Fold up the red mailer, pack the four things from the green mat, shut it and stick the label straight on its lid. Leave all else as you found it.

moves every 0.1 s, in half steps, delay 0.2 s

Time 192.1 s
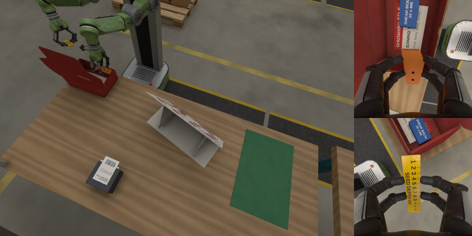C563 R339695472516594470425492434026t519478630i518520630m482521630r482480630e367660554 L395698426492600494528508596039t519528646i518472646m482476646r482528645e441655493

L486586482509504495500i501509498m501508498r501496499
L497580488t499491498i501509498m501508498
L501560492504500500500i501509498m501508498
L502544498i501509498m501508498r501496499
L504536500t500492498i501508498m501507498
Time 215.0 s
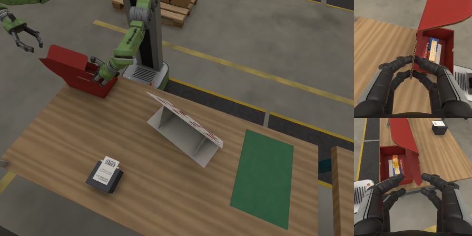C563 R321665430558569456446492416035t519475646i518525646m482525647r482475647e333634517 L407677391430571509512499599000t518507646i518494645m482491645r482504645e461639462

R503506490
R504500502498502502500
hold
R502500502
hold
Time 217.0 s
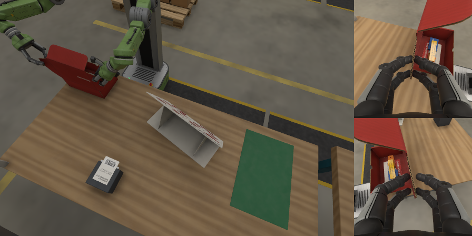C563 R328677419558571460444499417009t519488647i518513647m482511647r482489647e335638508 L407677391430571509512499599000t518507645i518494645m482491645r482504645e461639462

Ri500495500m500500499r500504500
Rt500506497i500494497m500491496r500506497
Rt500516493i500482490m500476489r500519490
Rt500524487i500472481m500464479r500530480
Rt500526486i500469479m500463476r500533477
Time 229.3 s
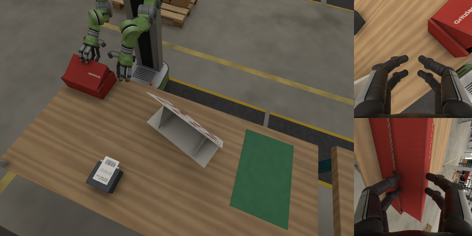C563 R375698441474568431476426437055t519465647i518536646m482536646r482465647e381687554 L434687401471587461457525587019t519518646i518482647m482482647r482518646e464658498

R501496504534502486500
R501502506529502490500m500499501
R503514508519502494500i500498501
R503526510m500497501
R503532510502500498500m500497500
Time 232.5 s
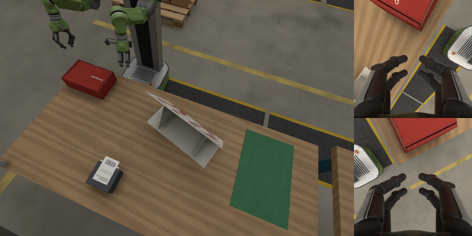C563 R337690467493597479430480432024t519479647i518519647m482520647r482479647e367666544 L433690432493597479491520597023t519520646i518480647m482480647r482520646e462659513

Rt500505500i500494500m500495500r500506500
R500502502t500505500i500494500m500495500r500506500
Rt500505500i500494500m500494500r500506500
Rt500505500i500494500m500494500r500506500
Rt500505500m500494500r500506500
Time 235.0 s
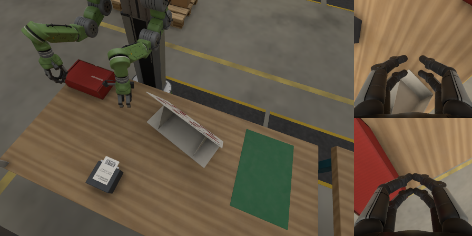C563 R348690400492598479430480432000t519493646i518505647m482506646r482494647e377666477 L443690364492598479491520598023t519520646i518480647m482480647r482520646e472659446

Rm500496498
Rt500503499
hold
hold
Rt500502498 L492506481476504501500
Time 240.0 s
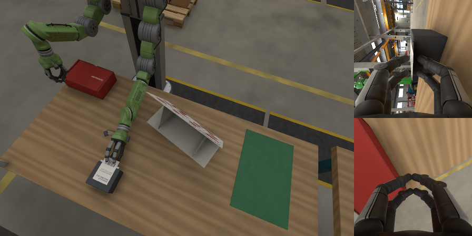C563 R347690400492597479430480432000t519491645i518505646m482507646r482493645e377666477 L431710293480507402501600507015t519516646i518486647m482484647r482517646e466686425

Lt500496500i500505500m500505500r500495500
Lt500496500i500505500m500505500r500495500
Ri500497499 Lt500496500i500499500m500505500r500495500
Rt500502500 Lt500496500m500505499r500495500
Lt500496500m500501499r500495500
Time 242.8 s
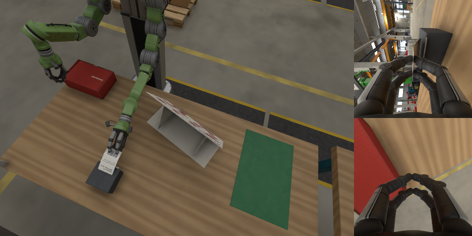C563 R347690400492597479430480432000t519492646i518505646m482506646r482493646e377665477 L435700302480507402502600507000t518505645i518494646m482494646r482505646e470684436

Ri500497498 L512454534
L514450534
L509464521
L503486508
hold
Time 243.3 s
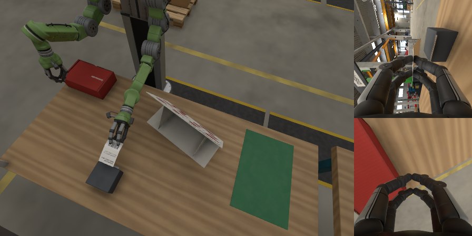C563 R347690400492597479430480432000t519492645i518505646m482506646r482493646e377665477 L438690310480507402502600507000t518505645i518494646m482494646r482505646e473675444

hold
hold
hold
L484496546502500498500
L469490589506500497500
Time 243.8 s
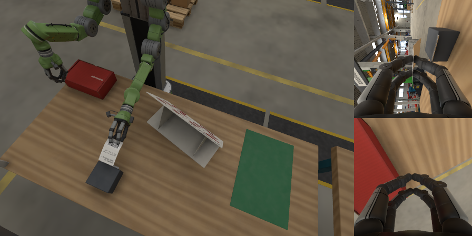C563 R347690400492597479430480432000t519492645i518505646m482506646r482493646e377666477 L438689310480507402501600507000t518505645i518494646m482494646r482505646e473674445

L460488612508500497500
L460486610508502497500
Re498496498 L461488608508502497500e525492574
L459488606508500497500
L459490606508500497500
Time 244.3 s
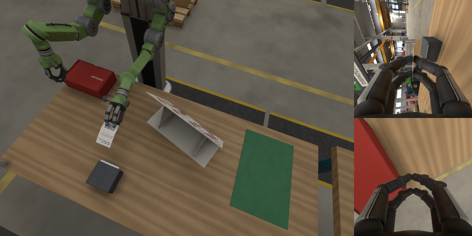C563 R347690400492597479430480432000t519492645i518505646m482506646r482493646e377665477 L430687333479514403504599513000t518505645i518494646m482494646r482505646e476670461

L461488608509502495500
L460488610509502495500
Ri500496499 L463488602506500497500
L476494566504500499500
hold
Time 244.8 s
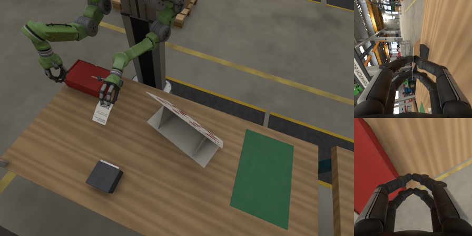C563 R347690400492597479430480432000t519492645i518505646m482506646r482493646e377665477 L420684361479523405508597521000t518505645i518494646m482494646r482505646e485668475

Rm500497498r500503498
hold
hold
Rr500503499 L501500504
Rm500497499 B499498500
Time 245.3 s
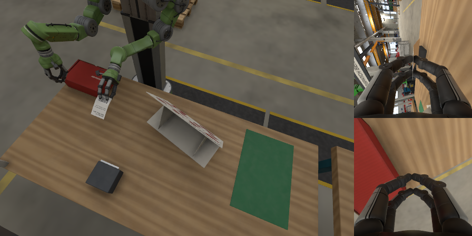C563 R347690400492597479430480432000t519492645i518504646m482506646r482493645e377665477 L418683366479524405508597523000t518505645i518494646m482494646r482505646e488667477

B494492500
B487483500
B480474500
B474465501
B469458501
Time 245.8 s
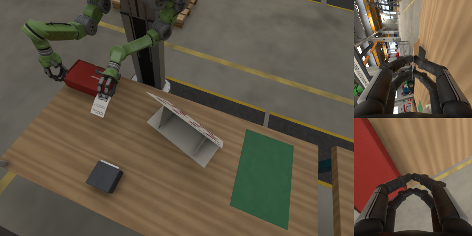C563 R345691404492598480430480432000t519492645i518504646m482507646r482493646e375665481 L416684370479524405508597523000t518505645i518494646m482494646r482505646e486667481

B465452501
B462448500
Rm500496499 B460445500
B459445500
Rr500504499 B459445501
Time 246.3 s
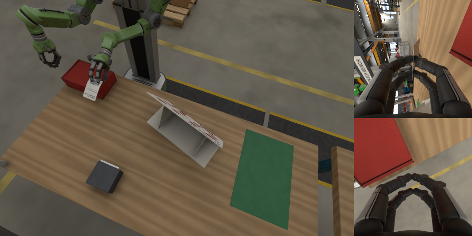C563 R329690429492597479430480432000t519491645i518504646m482507646r482493646e360665504 L399683396479524405508597523000t518505645i518494646m482494646r482505646e471667504

B460447501
Ri500497498 B463450501
B467455500
B472462500
B478470500
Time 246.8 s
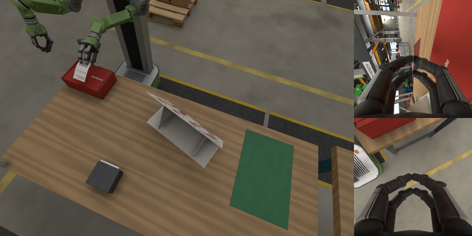C563 R308691459493597478430480432000t519492645i518504646m482506646r482493646e342665533 L379683426480524405509597522000t518505645i518494646m482494646r482505646e453667534

Ri500497499 B484478500
B490487500
hold
hold
hold
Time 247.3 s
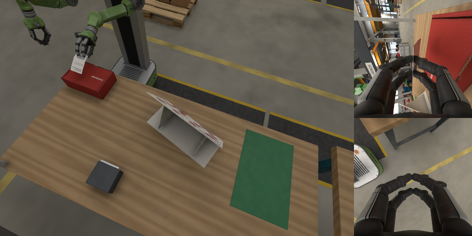C563 R301690472492597479430479431000t519492645i518505646m482506646r482493646e332665547 L372683438480524405508597522000t518505645i518494646m482494646r482505646e443667549

hold
Lm500520489r500483491
hold
hold
hold
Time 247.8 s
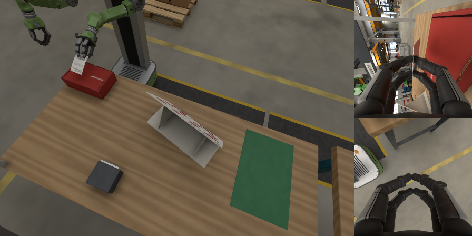C563 R302690471492597479430480431000t519492645i518505646m482506646r482493646e332665548 L372683437480524405508597523000t518505645i518494646m482494646r482505646e443667549

hold
Rr500503498
R506500499
R531496480500496502500 L504518499511500495500
R562494453502490502500i500496499 L505540493523500491500e480498481
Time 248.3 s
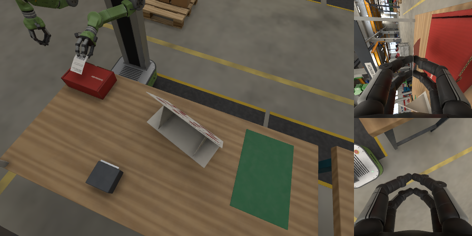C563 R302690471492597479430480431000t519492645i518505646m482506646r482493646e332665548 L372683437480524405508597523000t518505645i518494646m482494646r482505646e443667549

R582492436502486502500 L505550491528502489500e477506477
R589492428502486502500e505492474 L503550490528502489500e477512475
R589492430501486504500e518484450 L503544492523500493500
R589490430501486504500e521482446 L502536496517500494500
R589490432500486502500 L500530496511500495500
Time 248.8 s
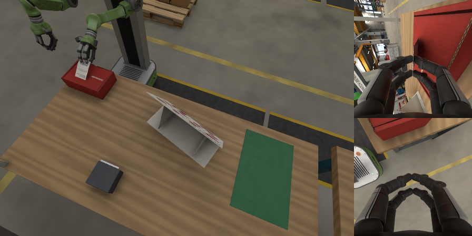C563 R319689457492598480438479425000t519492645i518504646m482506646r482493646e336662539 L373694435482543411516590540000t518505645i518494646m482494646r482505646e440667547

R587490432500486502500 L499526494508502497500
R587492432500486502500 L501518494
R587492430500486502500 Le489524489
R589492430500484502500
R589490430500484502500 L504500500500500500500
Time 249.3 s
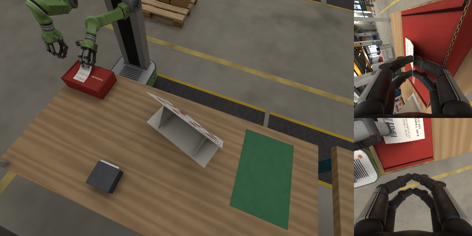C563 R341686439492598481448479417000t519491645i518504646m482506646r482493646e344654523 L372700434483550415519586547000t518505645i518494646m482494646r482505646e437668544

R585492432500486502500
R581498433500488502500
R559514445498490502500r500504499
R535534458496492501500
R514554469
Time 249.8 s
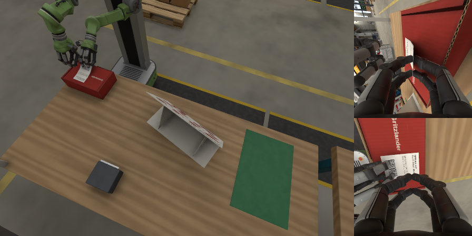C563 R362684421492598482459480411000t519491645i518504646m482506646r482493646e355642507 L372700434483550415519586547000t518505645i518494646m482494646r482505646e437669544

R499562476
R494556485
R497544492
R500534496
R502528498500500500500
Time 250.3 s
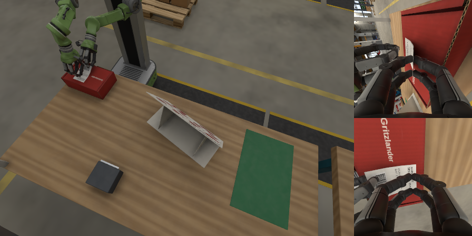C563 R364697415492598481462479410000t519491645i518504646m482506646r482493646e357642502 L372700434483550415519586547000t518505645i518494646m482494646r482505646e437669544

R502524498
R500522498
R502524498
R502524498
R504522502t500509497i500487493m500487493r500513494
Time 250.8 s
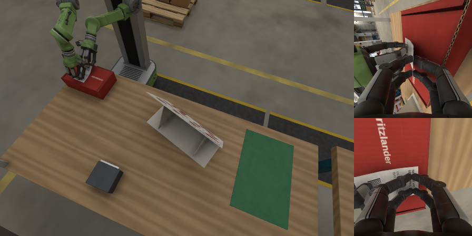C563 R364703415492598481462479410000t519492645i518504646m482506646r482493646e357644502 L372700434483550415519586547000t518505645i518494646m482494646r482505646e437669544

R505522507t500518491i500474483m500474484r500525485
R505520507t500523488i500466476m500466477r500532478
hold
Rt500521488
Rr500532479
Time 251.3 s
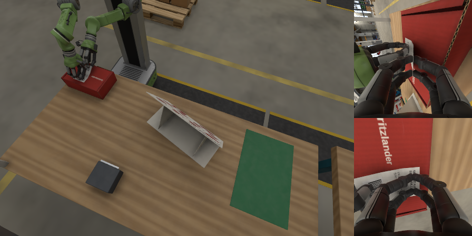C563 R364704415492598480462478410000t519495644i518505646m482505645r482496644e357646503 L372700434483550415519586547000t518505645i518494646m482494646r482505646e437669544

Rt500521488i500465476m500466477e491522505 Lt500491496i501515493m501517491r501486493e493512491
Lt500496498i500506497m500507497r500494497
Lt500501500i500499500m500499500r500501500
Lt500501500i500499500
Lt500502500i500498500m500498500r500502500
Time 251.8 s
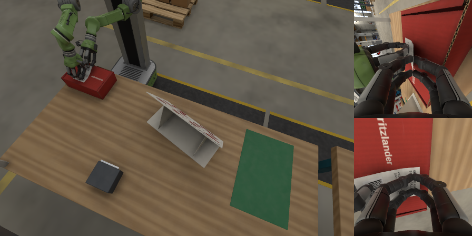C563 R364704415492598480461478410000t519496644i518505646m482505645r482496644e357647503 L372700434483550415519586547000t518506646i518494646m482494646r482506646e437670543

Lt500502500i500498500m500498500r500502500
Lt500505500i500495500m500495500r500505500
Lt500512500i500489500m500489500r500512500
Lt500515500m500489500r500514500
Lt500513500i500492500r500513500
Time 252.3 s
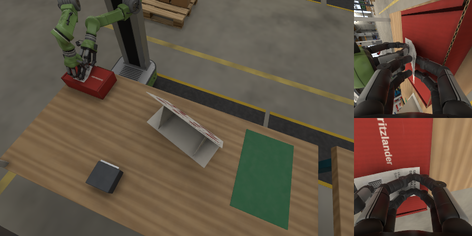C563 R364704415492598480461478410000t519496644i518505646m482505645r482496645e357647503 L372700434483550415519586547004t518510646i518490646m482490646r482510646e437670544

Lt500509500r500509499
Lt500506500i500499500m500500501r500505500
Lt500496499i500505499m500507498r500494498
Lt500489498i500511497m500514496r500486497
Lt500484496i500519493m500519492r500480494
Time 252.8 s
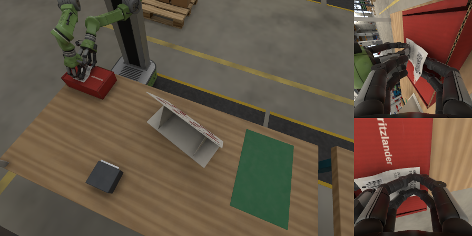C563 R364704415492598480461478410000t519496644i518505646m482505645r482496645e357647503 L372699434483550415519586547027t518525646i518482646m482481647r482523646e436670543

Li500515494m500514494
Lt500495499i500507498m500506498r500492498
Lt500500501i500499502m500500501r500498500
Lt500502502i500496503m500498502r500501501
Lt500503502i500495503m500497503r500503502
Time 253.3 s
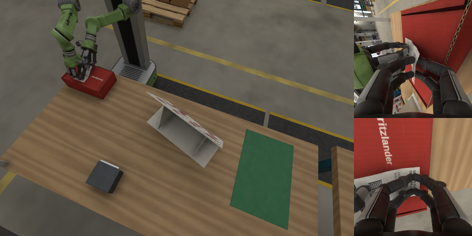C563 R364704415492598480461478410000t519496644i518505646m482505645r482496645e357647503 L372700434483550415519586547000t518511644i518497641m482496642r482509644e437670543

Lt500504501i500494502m500495502r500504501
L504500502i500495502m500495502r500504501
L505496507t500503501r500503501
L507494511i500497501m500497501
L506494515r500501500
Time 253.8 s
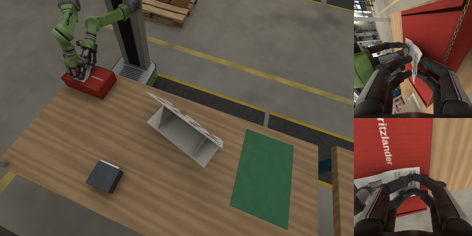C563 R364704415492598480461478410000t519496644i518505646m482505645r482496645e357647503 L372700434483550415519586547010t518516646i518490645m482490645r482514646e437670544

L506494517m500498501
L508492517
L506492517i500499500
L506492517t500499499
L506490515m500499500
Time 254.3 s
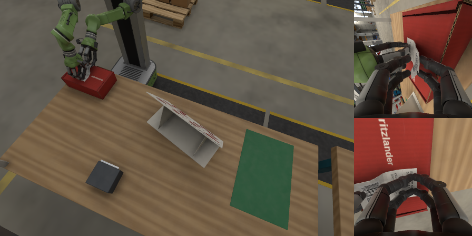C563 R365704416492598480462479410000t519496644i518505646m482505645r482496645e357647503 L373698437483550415519586547014t518518647i518488646m482488646r482517647e438669545

L506492515
L506494515r500499499
L506494515
L506494513i500499501
L507494511
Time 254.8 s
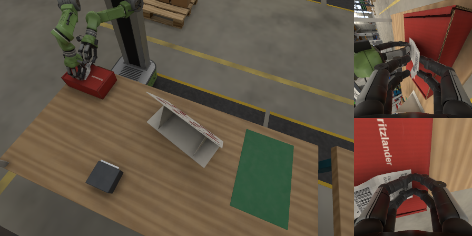C563 R364704415492598480462479410000t519496644i518505646m482505645r482496645e357647503 L373696440483550415519586547014t518518646i518487646m482487646r482516647e440668547

L505496507t500501500
hold
hold
Lr500501500
hold
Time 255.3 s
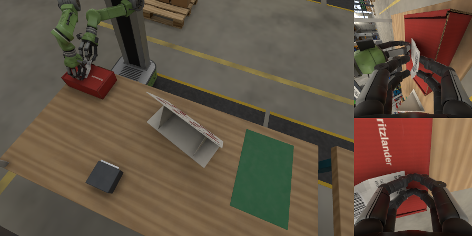C563 R364704415492598480461478410000t519496644i518505646m482505645r482496645e357647503 L374694443483550415519586547016t518518646i518486647m482487646r482516646e442668548

hold
L504504499
L507504495
Le488554486
hold
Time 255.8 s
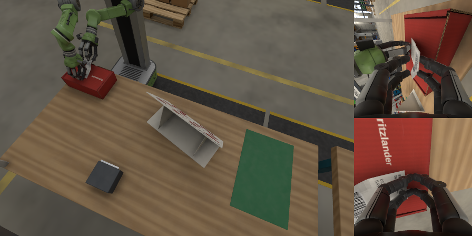C563 R364704415492598480461478410000t519496644i518505646m482505645r482496645e357647503 L374695442483550415519586547016t518518646i518486647m482487646r482517646e442668548

hold
R500504498t500520489i500467478m500468480r500530481e489492505 Lt500498500i500502499m500502500r500498500e495488491
R499492494t500517491i500470482m500471483r500527484 Lt500494499i500508497m500507498r500493498
R497480490t500515492i500473484m500474485r500524486 Lt500494498i500509496m500508497r500491497
R499472490t500514493i500474485m500476486r500523487 Lt500495498i500508497m500508497r500492497
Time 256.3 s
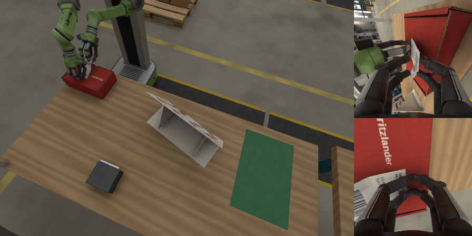C563 R364704415492598480462479410000t519496645i518505646m482505646r482496645e357646502 L374694442483550415519586547014t518517646i518487646m482488646r482516646e442667548

R499468490t500513493i500476486m500477487r500522488 Lt500496499i500505499r500495499
R499472492t500513494i500477487m500478488r500521489 Lr500498500
R501482494t500512494m500479489r500520490 Lt500497499i500503499m500505498r500497499
Ri500478488 Lt500497499i500505498m500507497r500495498
Rm500480489r500519490 Lt500496499i500506497m500508497r500494498
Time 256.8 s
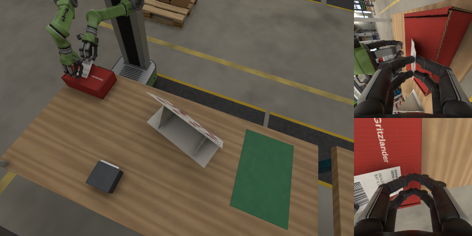C563 R363697413492598481462479410000t519495645i518505646m482505646r482495645e357640500 L374695442483550415519586547000t518511645i518496644m482494644r482509644e442666548

Rt500505497i500487494m500488494r500510495 L504500499t500495499i500507497m500509497r500493498
R502502498t499500500i500495498m500496498r500503499e490506503 L504490499498500502500e495510491
Ri500496498m500497498r500502499 L504478497494500503500i500507497r500492497
Rt500500499 L505478495494500503500t500496498m500508496
L503486492494500501500
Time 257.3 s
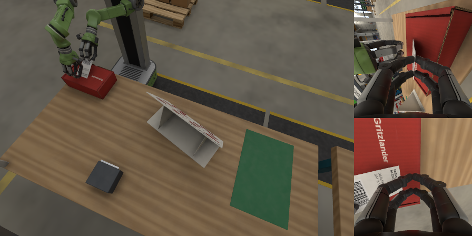C563 R363697413492598481462479410000t518493646i518505647m482507646r482494646e357639500 L374693441483549415518587546000t518509645i518497643m482496644r482509645e442667548

L501498488494500501500r500492497
L500510484496500503500
Rt500502500 L501516478496500503500
L501518476496500501500i500507496
L500512484
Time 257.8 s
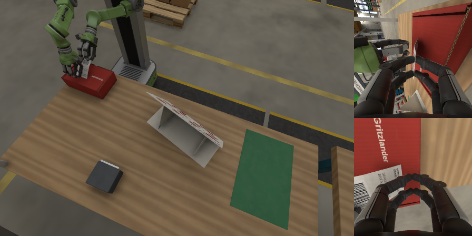C563 R363696413492598481462479410000t519492645i518505646m482507646r482494646e357639500 L373691438482545412516589542000t518510645i518497643m482496644r482509645e441668548

hold
Lr500493497
Lm500508495
Rm500496498
hold
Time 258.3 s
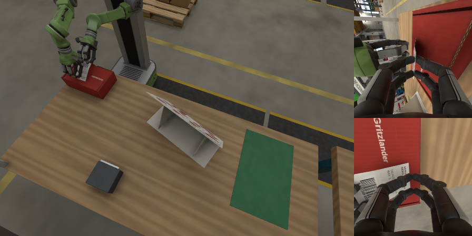C563 R363696413492598481462479410000t519492646i518505646m482507646r482494646e357639500 L373693435482543412516590541000t518510645i518497643m482496644r482509645e439670546

R504502497r500502498 L504502502r500493498
R505502495
hold
Rr500503499 Lm500509496
hold
